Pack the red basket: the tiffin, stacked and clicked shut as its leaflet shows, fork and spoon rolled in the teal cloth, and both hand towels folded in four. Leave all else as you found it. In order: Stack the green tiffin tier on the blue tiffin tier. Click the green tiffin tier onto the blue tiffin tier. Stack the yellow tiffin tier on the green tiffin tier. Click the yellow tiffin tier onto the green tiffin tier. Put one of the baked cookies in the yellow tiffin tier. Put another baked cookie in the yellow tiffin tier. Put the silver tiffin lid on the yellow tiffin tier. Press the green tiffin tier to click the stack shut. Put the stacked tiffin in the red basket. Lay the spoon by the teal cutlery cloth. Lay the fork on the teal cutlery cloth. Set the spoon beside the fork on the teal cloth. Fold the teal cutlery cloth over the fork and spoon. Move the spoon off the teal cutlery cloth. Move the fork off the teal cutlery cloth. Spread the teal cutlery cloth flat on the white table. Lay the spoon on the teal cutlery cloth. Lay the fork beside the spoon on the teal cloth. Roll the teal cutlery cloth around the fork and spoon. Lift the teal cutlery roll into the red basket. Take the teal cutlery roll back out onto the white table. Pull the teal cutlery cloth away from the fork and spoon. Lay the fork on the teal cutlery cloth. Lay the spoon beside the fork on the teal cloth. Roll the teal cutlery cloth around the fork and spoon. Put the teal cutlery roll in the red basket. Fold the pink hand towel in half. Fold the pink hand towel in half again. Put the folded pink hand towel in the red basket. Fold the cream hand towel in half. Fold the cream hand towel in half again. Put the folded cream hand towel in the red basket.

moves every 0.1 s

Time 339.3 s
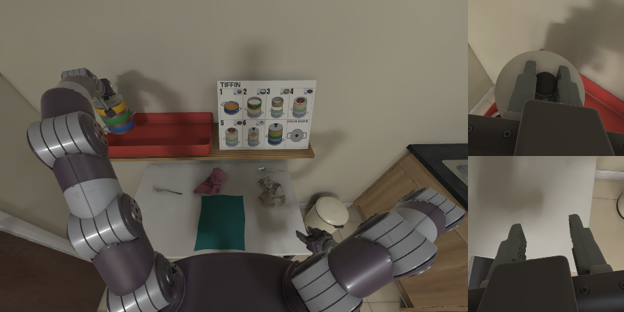C548 R581704319480577561595500532051e614595294 L373585410460554574588500548025e429553306 E500548

L503509503
L504512503
L503513502500501501500
L502512500
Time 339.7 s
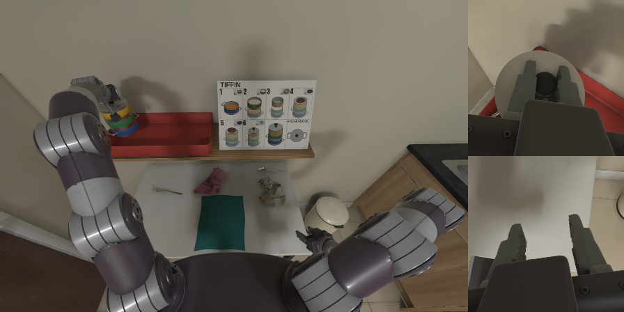C548 R581704319480577561595500532051e614595294 L374591411460554574588500547025e429554307 E500548

L502512498
L501512497
L501512497
L501512497
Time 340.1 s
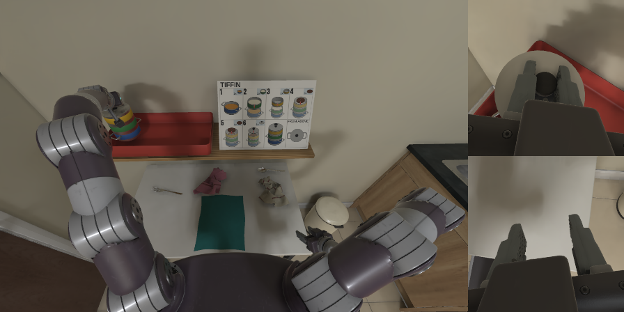C548 R581704319480577561595500532051e614595294 L374597412460554574588500547025e429555308 E500548

L501509497
L501506497
L501501498
L501498498500500500500
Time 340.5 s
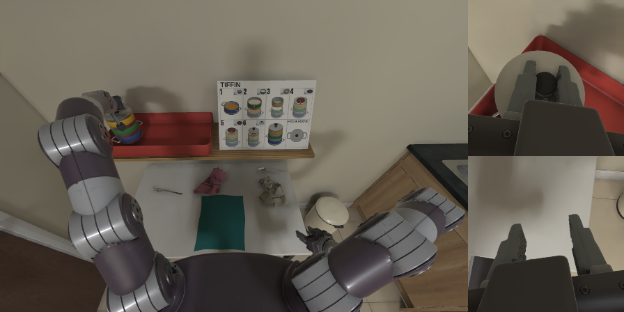C548 R581704319480577561595500532051e614595294 L374601411460554574588500547025e429556309 E500548

hold
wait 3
L501498498
L501500498
L501501498
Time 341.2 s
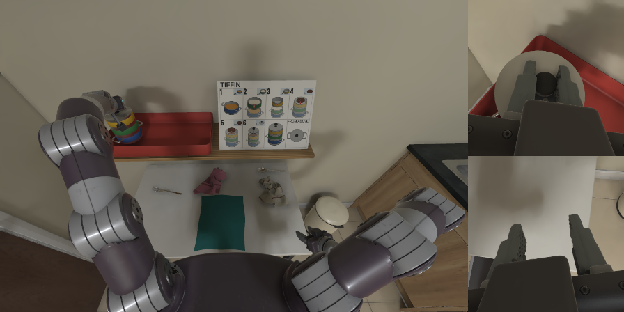C548 R581704319480577561595500532051e614595294 L374602412460554574588500547025e429556309 E500548

L500500497
L500500497
L501500497
L501501498
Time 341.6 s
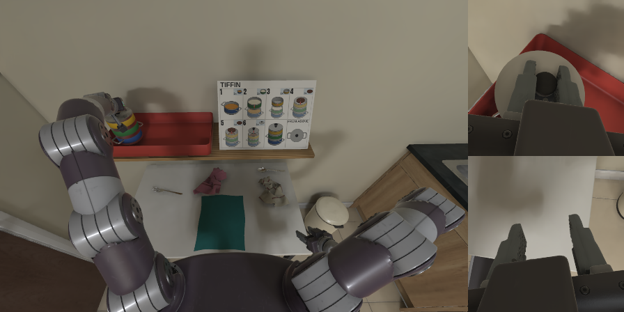C548 R581704319480577561595500532051e614595294 L374603411460554574588500547025e428556309 E500548

L501501498
L501500498
L501500498
L501500498
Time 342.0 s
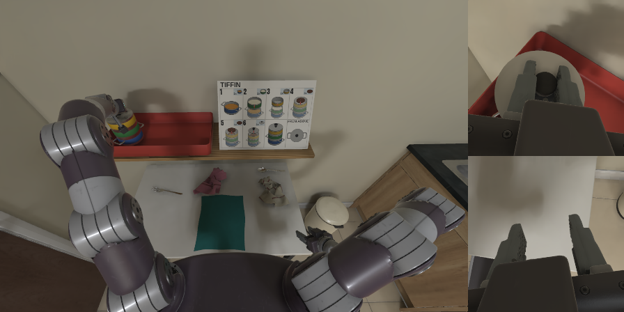C548 R581704319480577561595500532051e614595294 L374605411460554574588500547025e428557309 E500548

L501500497
L500500497
L500500498
L501501498
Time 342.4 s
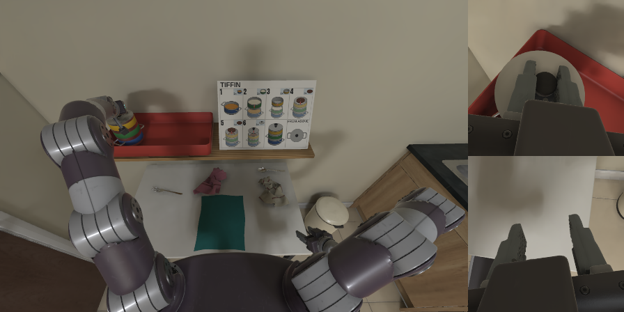C548 R581704319480577561595500532051e614595294 L374606411460554574588500547025e428557309 E500548

L501501498
L501502498
L501497498
hold
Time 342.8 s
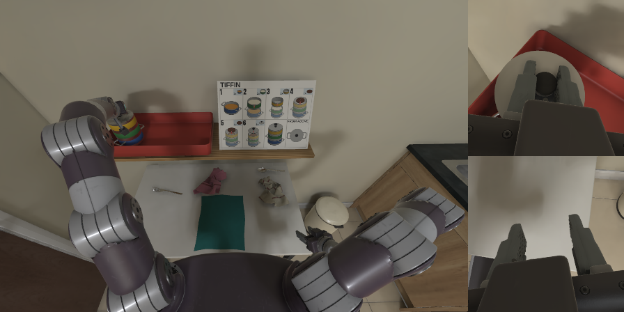C548 R581704320480577561595500532051e614596295 L374606412460554574588500547025e428557310 E500548

hold
hold
hold
hold
L500499499500500500522
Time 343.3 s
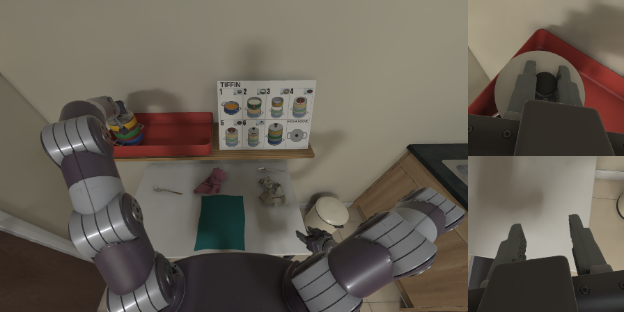C548 R581704319480577561595500532051e614595294 L374606411460554574588500547025e428557309 E500548

hold
hold
hold
L500501499
